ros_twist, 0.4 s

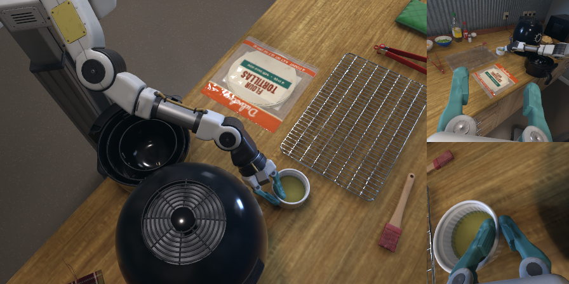R 483 -656 41, 48 -63 -61, -82 -56 -6, 3. L 479 124 428, 12 -97 -22, -98 -9 -15, 72. Camera 353 -914 844, 0 47 -88, 99 -12 -7

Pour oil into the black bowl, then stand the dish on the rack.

right_twist: {linear: {x: -0.049, y: 0.045, z: 0.107}, angular: {x: 0.00, y: 0.00, z: 0.00}}
right_gripper: {position: 0.000}
left_twist: {linear: {x: 0.000, y: 0.000, z: 0.000}, angular: {x: 0.00, y: 0.00, z: 0.00}}
left_gripper: {position: 0.072}
